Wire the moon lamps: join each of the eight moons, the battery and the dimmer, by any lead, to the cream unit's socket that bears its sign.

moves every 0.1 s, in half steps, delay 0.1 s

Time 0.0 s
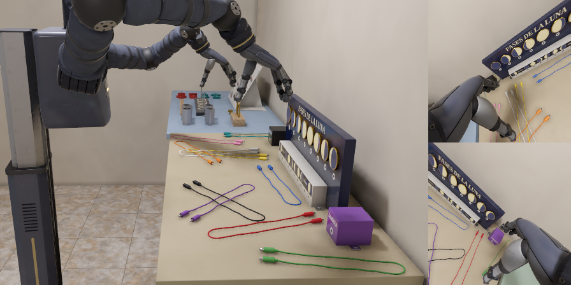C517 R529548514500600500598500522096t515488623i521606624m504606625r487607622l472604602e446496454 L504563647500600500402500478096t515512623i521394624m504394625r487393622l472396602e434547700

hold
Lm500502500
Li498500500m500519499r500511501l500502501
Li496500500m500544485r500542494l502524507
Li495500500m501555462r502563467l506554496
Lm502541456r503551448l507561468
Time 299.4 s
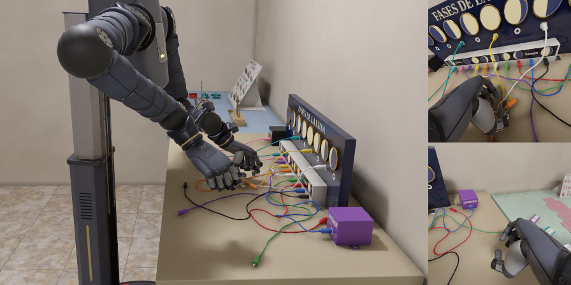C517 R507603495524594525571500429010t518529606i518565608m506543574r490540566l479539559e441516444 L531629580518594471414500448012t517472606i517434607m506456574r490460566l479461559e469589655

hold
hold
hold
L504506493500492500500
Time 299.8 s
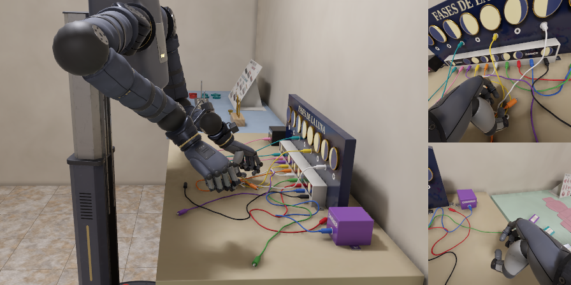C517 R506603495524594525571500429010t518529606i518565608m506543574r490540566l479539559e439515444 L531629580518594471414500448012t517472606i517434607m506456574r490460566l479461559e469589655

L509512486499482499500t500497499i500503499m500500499r500500499
L510518482497476500500t500499500i500502500m499500500r499500500
L510522482500474500500t501496499i501503499m500500499r500500499e501506452
L509522486500482500500t500501501i500500501m500500501r500500501
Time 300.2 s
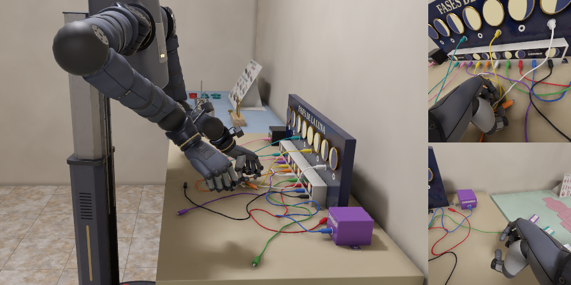C517 R506603495524594525570500429010t518529606i518565608m506543574r490540566l479539559e439515444 L533632577521594473422499437009t517470606i518435607m506457574r490460566l479461559e468591649

L507520493t500501501
L503518497
L501512499
hold
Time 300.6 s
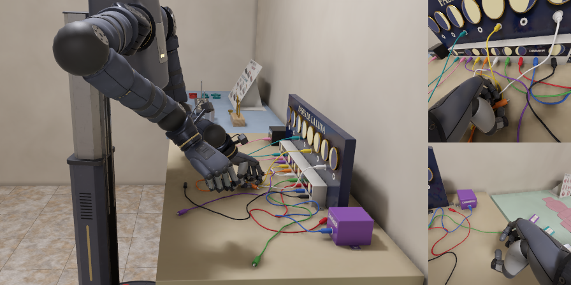C517 R506603495524594525570500429010t518529606i518565608m506543574r490540566l479539559e439515444 L534636575523594474426500433010t517471607i518435608m506457575r490460567l479461559e469591643

Lr500500499
hold
hold
hold
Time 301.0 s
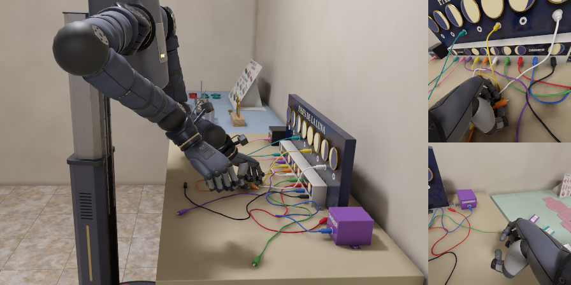C517 R506603495524594525570500429010t518529606i518565608m506543574r490540566l479539559e439515444 L534637575523594474426500433010t517471607i518435608m506457575r490460566l479461559e469591643

hold
Lt500495500i500505500
L500502500501498499500
Li500505500
L499500501i501506500
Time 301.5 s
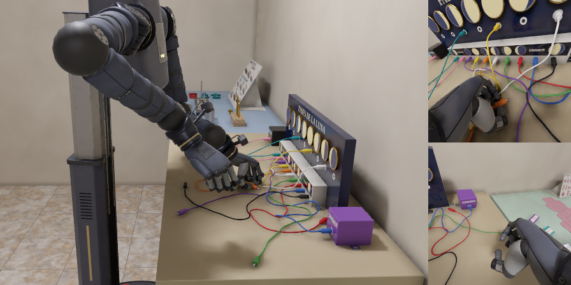C517 R506603495524594525570500429010t518529606i518565608m506543574r490540566l479539559e439515444 L534637575523594475426500432005t517468607i518439608m506457575r490460566l479461559e469591643

Lt500503500
Lt500498498i501505497m500500499
Lt502485492i503514491m500500497r500499498l500500498
L500498500t503476485i504520484r500500497
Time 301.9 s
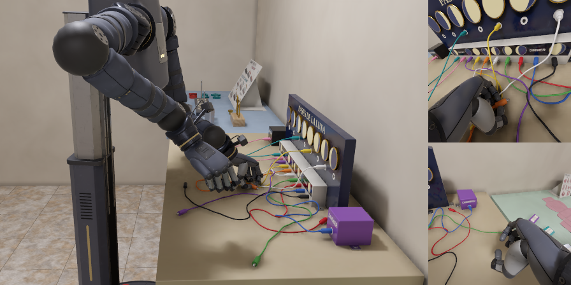C517 R506603495524594525570500429010t518529606i518565608m506543574r490540566l479539559e439515444 L534637575524594475426501432004t517469607i519443608m506457574r490460566l479461559e468591643

L500488500t504474484i506522483m500500497r500500497l501500497
L500476500m500500497r500500497
L500460503500496503500i505523483m500500497r500500497l501499498
L501444507498490504500t504476484i506524482m500500497r500500497l501499498
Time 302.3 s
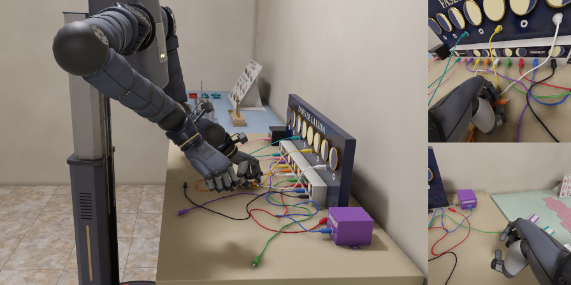C517 R506603495524594525570500429010t518529606i518565608m506543574r490540566l479539559e439515444 L534634575524594475426500432000t517465605i519444608m506456570r490460562l479461556e468591643

L507432519497484503500t504475483i506524481m500500497r500500497l500500498e511498495
L510426534496480504500i506525480m500500497l500500498e514498500
L515436560496474507500m500500497r500499497l500500498e508498509
L522452581496468507500e502498520
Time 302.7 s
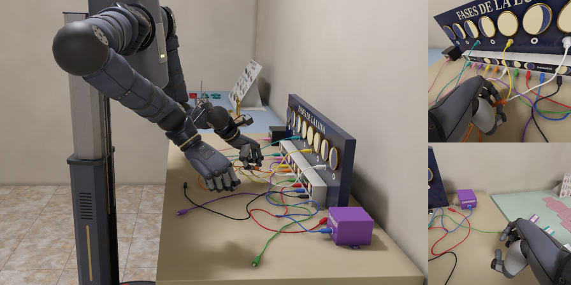C517 R506603494524594525570500429010t518529606i518565608m506543574r490540566l479539559e439515444 L535620580524594475434497425000t517464606i518443609m506456567r490460559l479460554e470591642

L524470593493466507500m500499498l500499498e498498527
R499500501 L525482597491464505500e495498530
L525486597491464505500m500499498r499499499e496498528
L525488597491464505500e498498524
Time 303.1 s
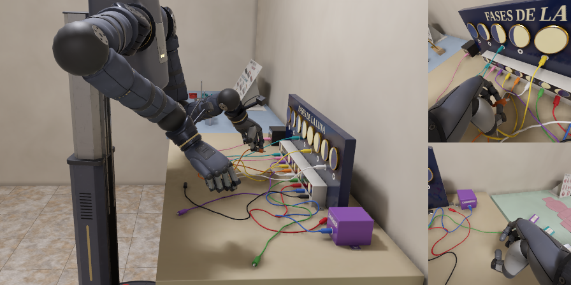C517 R506603495524594525571500429010t518529606i518565608m506543574r490540566l479539559e439515444 L540612599525594476456489411000t517464606i518443609m506456564r490459557l478459551e470591648

L527488598491464505500e499496523
L524488593493466504500r500498499l500499500e502496520
L514492556496478501500e502498511
L505498517
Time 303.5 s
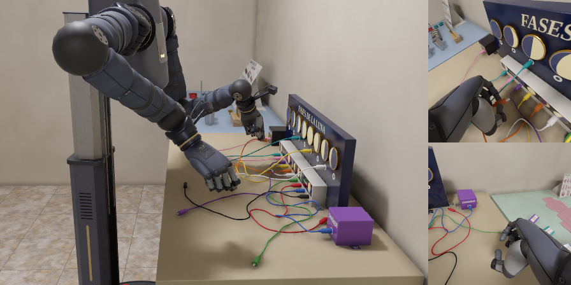C517 R506603495524594525570500429010t518529606i518565608m506543574r490540566l479539559e439515444 L546609620528593477482481403000t517464606i518443609m506455563r490458556l478459551e469590653

hold
hold
hold
hold
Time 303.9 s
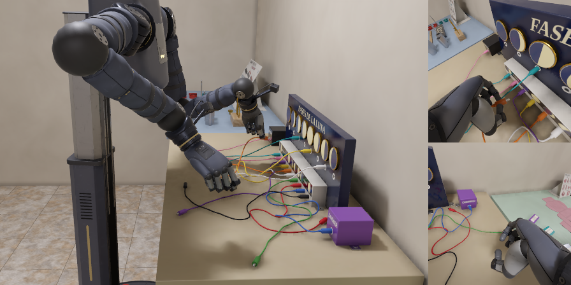C517 R506603495524594525570500429010t518529606i518565608m506543574r490540566l479539559e439515444 L547609622529593477485481403000t517464606i518443609m506455563r490457556l478458551e469590654

hold
hold
hold
L504498516500498500500
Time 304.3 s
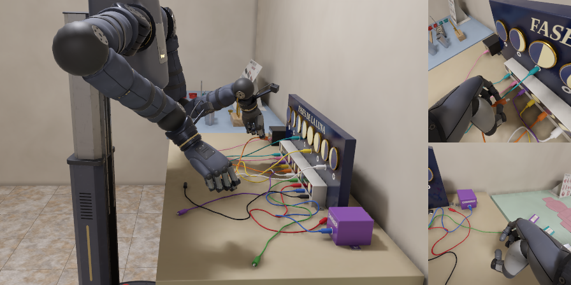C517 R506603495524594525570500429010t518529606i518565608m506543574r490540566l479539559e439515444 L547609622529593477485481403000t517464606i518443609m506455563r490457556l478458551e469590654

L509496533499494501500
L514494550497488503500
L518494560496482501500
L523494566493480501500
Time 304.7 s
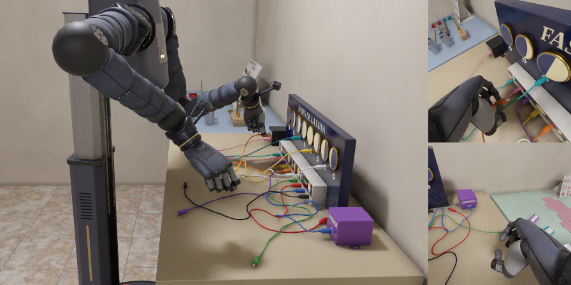C517 R506603495524594525570500429010t518529606i518565608m506543574r490540566l479539559e439515444 L549608631529593478492479402000t517464606i518443609m506455563r490457556l478458551e470589655

L526498566493480501500e514492517
L529504555496482501500e518490516
L533510541499486501500
L529512522
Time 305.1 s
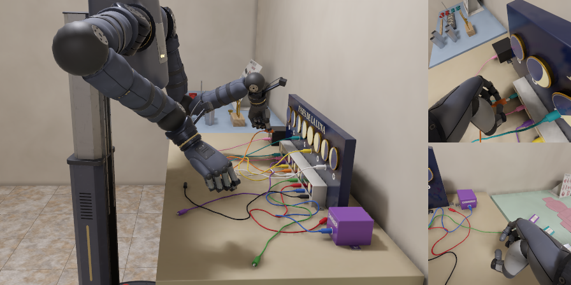C517 R506603495524594525570500429010t518529606i518565608m506543574r490540566l479539559e439515444 L555608644531592478506475403000t517464606i518443609m506455563r490457556l478458551e472588659

L522512509499498499500
L511508503
L503502500
hold
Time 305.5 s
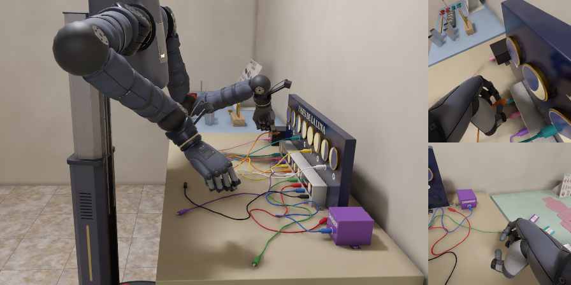C517 R506603495524594525570500429010t518529606i518565608m506543574r490540566l479539559e439515444 L559611646532592478508474404000t517464606i518443609m506455563r490457556l478458551e475587658

hold
hold
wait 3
L511500500
L524500502500498500500
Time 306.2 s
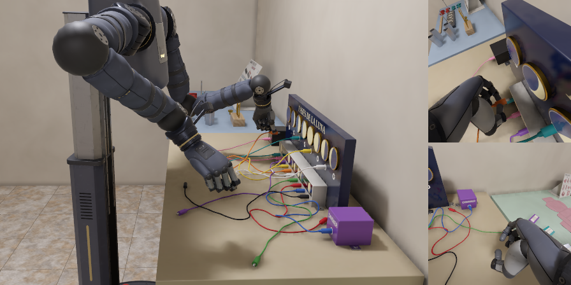C517 R506603495524594525570500429010t518529606i518565608m506543574r490540566l479539559e439515444 L559611646532592478508474404000t517464606i518443609m506455563r490457556l478458551e475587658

L534500504500496500500
L537500504
L534498504500498500500
L530498502
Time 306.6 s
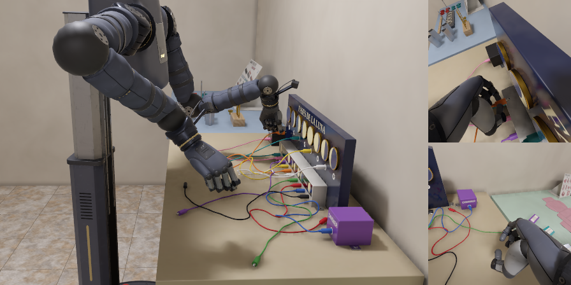C517 R506603495524594525570500429010t518529606i518565608m506543574r490540566l479539559e439515444 L567611646532592479510474404000t517464606i518443609m506455563r490457556l478458551e480586656

L523500501
L517500501
L514500500
L513500502
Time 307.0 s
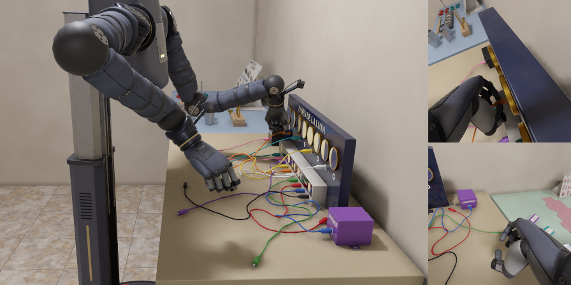C517 R506603495524594525570500429010t518529606i518565608m506543574r490540566l479539559e439515444 L572611647532592479510474404000t517464606i518443609m506455563r490457556l478458551e485584655

L511498500500498500500
L511500500500494503500
L514500500500492503500
L520498501500490503500
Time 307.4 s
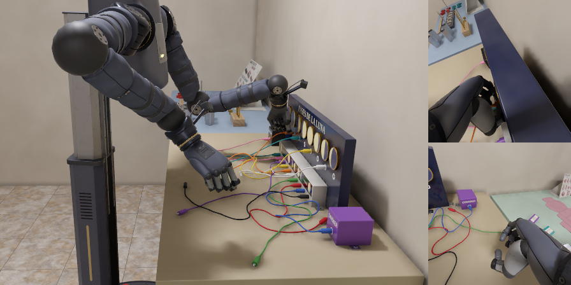C517 R506603495525594525570500429010t518529606i518565608m506543574r490540566l479539559e439515444 L573611647532593480513474404000t516464606i518443609m506455563r490457556l478458551e487584654

L524500502500490503500
L524502502500490503500
L527502502
L525502504500498500500
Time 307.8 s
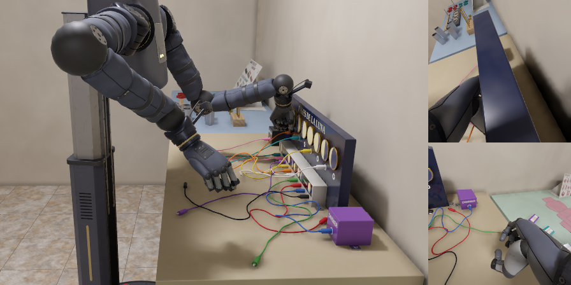C517 R506603495525594525571500429010t518529606i518565608m506543574r490540566l479539559e439515444 L576610647531593482521475405000t514463605i518442609m506455563r490457556l478458551e491582651

L527502502
R507502502499500501500 L527502502
L520502503500502497500
L513502502500506497500
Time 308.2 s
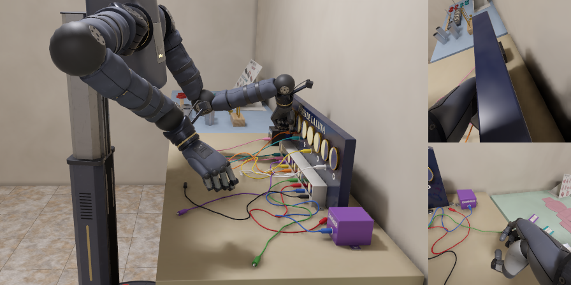C517 R505602495525594524571500429010t518529606i518565608m506543574r490540566l479539559e439515444 L576610647531593482521475406000t512463604i518442610m506455563r490457556l478458551e493581650

L507502502500508497500
L501502501500508497500e492502515
hold
hold
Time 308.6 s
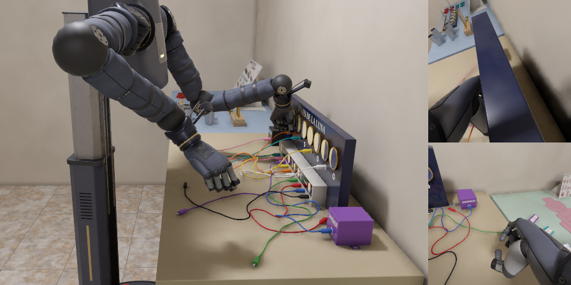C517 R506603495524594524570500429010t518529606i518565608m506543574r490540566l479539559e440515444 L576610647533593481516475405000t514463605i518442610m506455563r490457556l478458551e490582652

L503502500
hold
hold
hold
L501500501
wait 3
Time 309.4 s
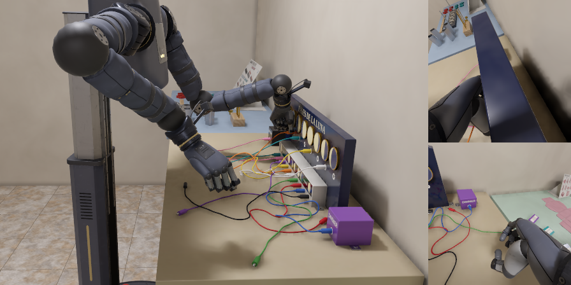C517 R506603495524594524570500429010t518529606i518565608m506543574r490540566l479539559e439515444 L576610647532593481516475405000t515463605i518442610m506455563r490457556l478458551e490582653

L500500500
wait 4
R504506516500498500500 L503502500t503486492i503517490
R509512536500494500500 L504502502t500499499i500502499
R512520554500488500500 Lt500501500i500499500
R514526567500482500500 Lt500503500i499497500
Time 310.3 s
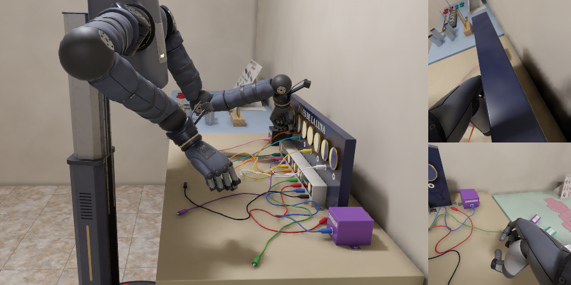C517 R507604498524594525572500431010t518529606i518565608m506543574r490540566l479539559e443518444 L576610647532593481516475405000t514464605i519442610m506455563r490457556l478458551e490582653

R507528581500474500500 L496494501t501504501i500497499
R497530590500468500500 L483484502t501507501i499492499m500501502r500501502l500501501
R482528594500462500500e556548522 L465476503501504501500t502504501i500494499m500501506r500502504l501502503
R465524594500458500500 L450472503503510500500i500497499m500500507r500504505l501502506
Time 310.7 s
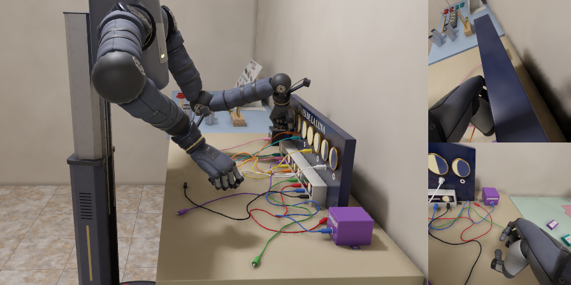C517 R508610516519594529584500445010t518529606i518565608m506543574r490540566l479539559e456530447 L575609647532593481516474405007t515468606i518438609m506455563r490457556l478458551e489583653

R453520591500458500500 L434476499504524499500t502500500m500500506r500502506l500501504
R444520586500458500500 L421484500507540499500i500501499m500500506r500500504
R439518582500458500500e529542525 L409492509513554496500t501500500r500499503l500500502e407504585
R441516580500460500500 L405494518514564495500r500500502e391486606
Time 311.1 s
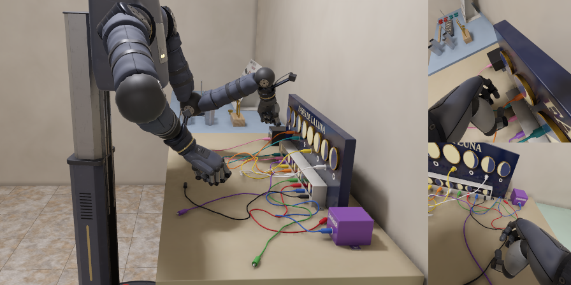C517 R498615536509594533597500474010t518529606i518565608m506543574r490540566l479539559e464540452 L561604647529593479498478402010t517471606i518435608m506456571r490460563l478460556e478586661

R447516575500466500500 L404496524514570492500r500500502e378464615
R453516566500474500500 L410498527513570490500r500500502l501500501e373440619
R459514555501482501500 L419498527510562490500e381418610
R468514544500486503500 L427498525507552490500l500500501e392404596
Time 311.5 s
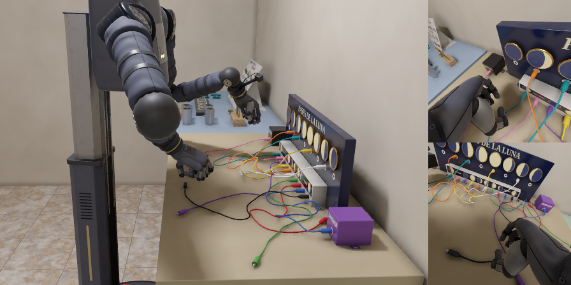C517 R486619552500594534600499500010t518529606i518565608m506543574r490540566l479539559e471550459 L540603652523594476449491414010t517471606i518435608m506456574r490460565l478460558e452578686

R479514533500492500500 L436498522506542492500l500501501
R488512522 L444500520503534494500
R494508511 L454500516502524496500
L464500512500516497500
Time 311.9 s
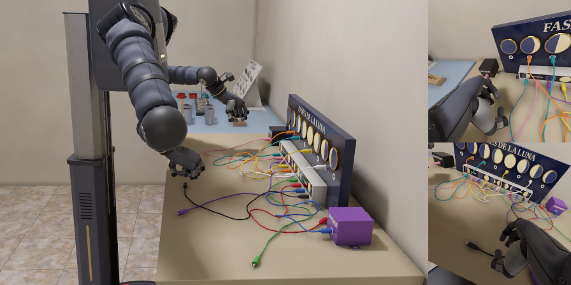C517 R480622560498594534600500507010t518529606i518565608m506543574r490540566l479539559e473557465 L525602657520594473423498436010t517471606i518435608m506456574r490459566l478461559e431558703

R500500500 L481500507501508499500
hold
hold
hold
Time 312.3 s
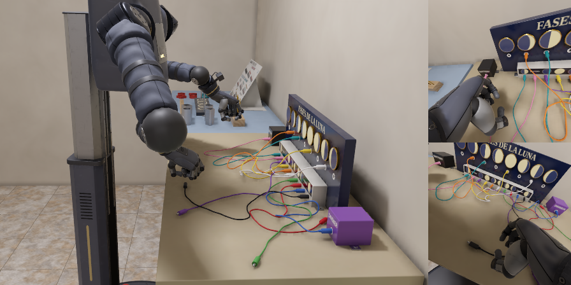C517 R480622560498594534600500506010t518529606i518565608m506543574r490540566l479539559e473558466 L520602658519594472418500443010t517471606i518435608m506456574r490460566l478461559e425551705

hold
R498506510t500499500i500501500
R498514521500502500500
R496520531500504500500
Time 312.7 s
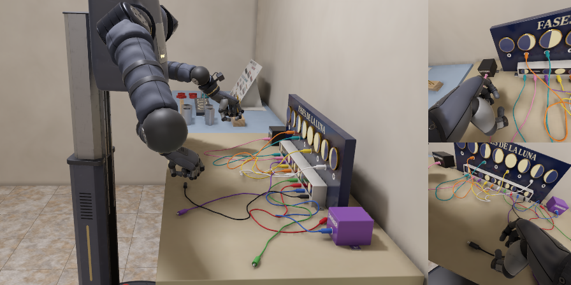C517 R480623561498594534600500506010t518529606i518565608m506543574r490540566l479539559e474559467 L520602658519594472418500442010t517471606i518435608m506456574r490460566l478461559e425551705

R496524537500506500500t500499500
R497530538500506500500e509538544
R496532537500504500500
R496532528500504500500
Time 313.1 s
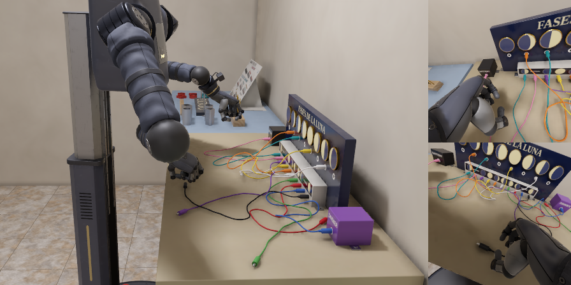C517 R479628569499594534600500503012t518528606i518566608m506543574r490540566l479539559e475567475 L520602658519594472418500442010t517471606i518435608m506456574r490460566l478461559e425551705

R496530523
R498526516
R498522507
R500516503
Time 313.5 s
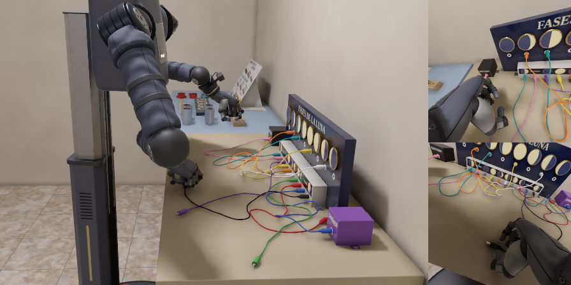C517 R479635574500594534600500501012t518528606i518566608m506543574r490540566l479539559e474572481 L520602658519594472418500442010t517471606i518435608m506456574r490460566l478461559e425551705

R500512503
hold
hold
hold
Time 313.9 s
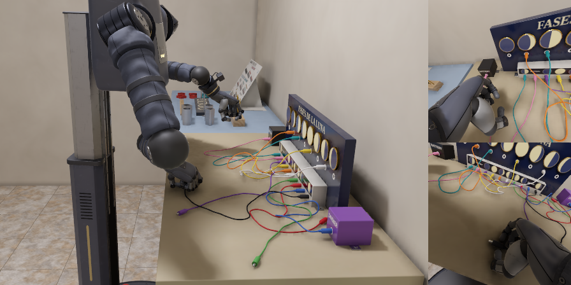C517 R479637575500594534600500501012t518528606i518566608m506543574r490540566l479539559e474573482 L520602658519594472418500442010t517471606i518435608m506456574r490460566l478461559e425551705

Rt500505500i500495500
hold
R499498501501500501500i500495500
Rt500502500i501495500
Ri501495500
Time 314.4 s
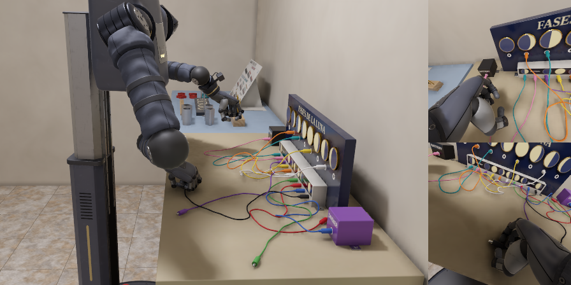C517 R478637575499594534600500501005t518532606i518562608m506543574r490540566l479539559e474573482 L520602658519594472418500442010t517471606i518435608m506456574r490460566l478461559e425551705

Rt500502500i501494500
Ri500499499
R500498500t501508496i501492495m500500499r500500499l500500499
R500488500t502517489i503483488m500500497r500500497l500500497e508496500
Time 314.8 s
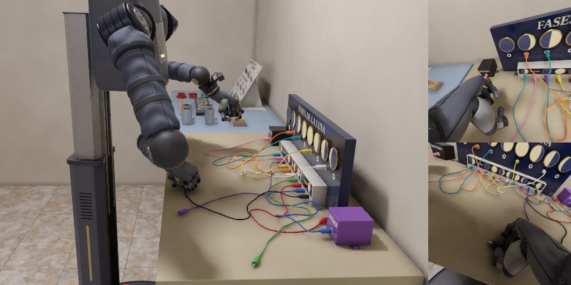C517 R478637575499594535600501501002t517533607i519557609m506543574r490540566l479539559e474573482 L520602658519594472418500442010t517471606i518435608m506456574r490460566l478461559e425551705

R504476499500502500500t503524484i505477483e510494499
R516464499499508501500t503522485m500500497r500500497l501500497e510494499
R531456498500516506500t503523485i505475481m500500497r500500497l501501498e511494500
R552456497501526510500m500500497r500500497l501501498e517494503
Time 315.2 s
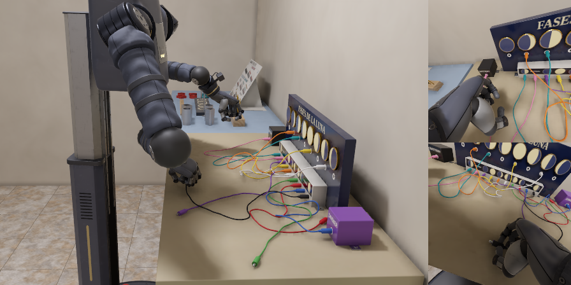C517 R480632575500594534600501498000t518536605i519557609m506543571r490540563l479539556e475572482 L520602658519594472418500442010t517471606i518435608m506456574r490460566l478461559e425551705

R572460495500534511500i506475480m500500497r500500497l500500498e522496509
R586464496502544514500e525498518
R595470496504552519500m500500497r500501497l500500498e526500525
R601472493505558520500e525504529
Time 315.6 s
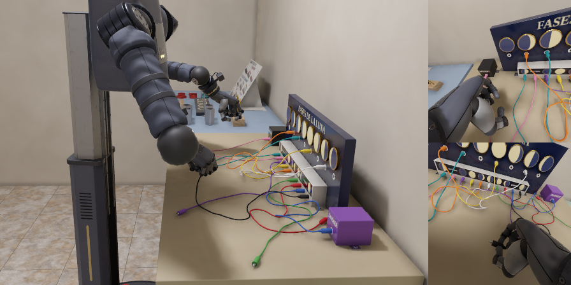C517 R495623574500594535596510473000t518536606i518557609m506543567r491540560l479540554e480571484 L520602658519594472418500442010t517471606i518435608m506456574r490460566l478461559e425551705

R601472493508562517500t503523483m500500497l500501498e524506535
R599472495511562517500m500501498r499501499e524506538
R599472495512562516500e524506540
R599474495514562515500e523506542
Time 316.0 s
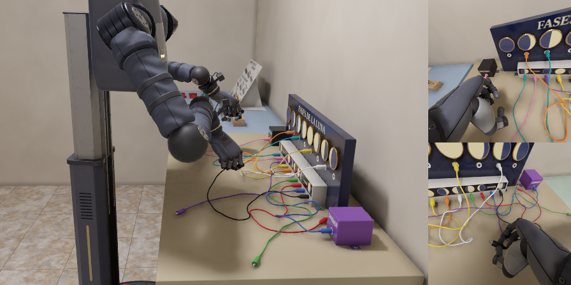C517 R517617573504591540571526435000t518536606i518557609m506544564r490541557l479540552e485572491 L520602658519594472418500442010t517471606i518435608m506456574r490460566l478461559e425551705

R599474495515560513500t503523484m500501499r500501499l500501499e524502543
R596474494517556509500e526498542
R592476496515550508500e527496540
R584482495513542505500e527494538
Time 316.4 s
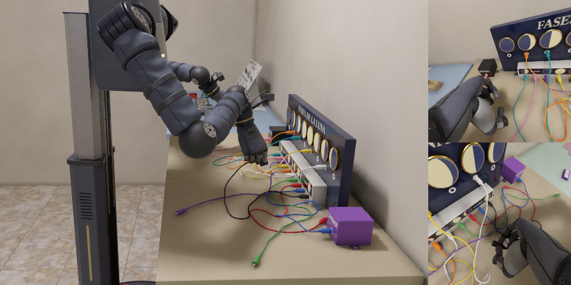C517 R539611572514587547533540415000t518536606i518557609m506545563r490542556l478541551e490572500 L521602658519594472418500442010t517471606i518435608m506456574r490460566l478461559e425551705

R577488497510534502500e524492532
R565496496508526500500e520492528
R554504499506520500500e516492523
R540510501504512499500
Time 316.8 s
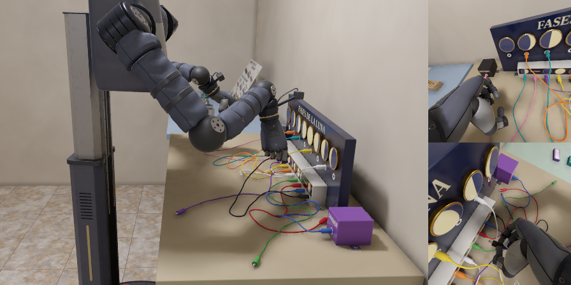C517 R557609572525584549508549413000t518536606i518557609m506545562r490542556l478542551e496571508 L521602658519594472418500442010t517471606i518435608m506456574r490460566l478461559e425551705

R525512501
R513508499500502500500
hold
R500500500
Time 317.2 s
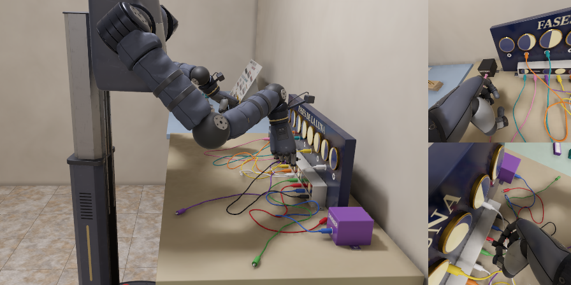C517 R563611572527583549502550413000t518536606i518557609m506545562r490542556l478542551e498570511 L521602658519594472418500442010t517471606i518435608m506456574r490460566l478461559e425551705

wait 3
Ri506475479r500501499
hold
R506500500
R520498501500498500500
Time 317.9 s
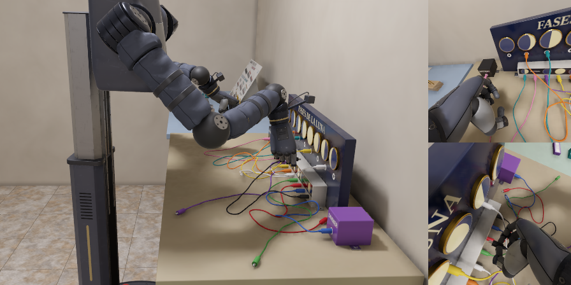C517 R563611572528583549502550413000t518536606i518557609m506545562r490543556l478542551e498570511 L520602658519594472418500442010t517471606i518435608m506456574r490460566l478461559e425551705

R537498501
R545498501501498499500
R541498503
R531498501
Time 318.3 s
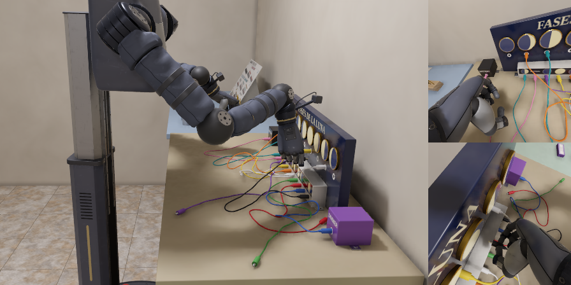C517 R570611572527583549503550414000t518536606i519557609m506545562r490543556l478542551e501568514 L520602658519594472418500442010t517471606i518435608m506456574r490460566l478461559e425551705

R525498501499500499500
R517498501
R511498500
R511500500500504503500
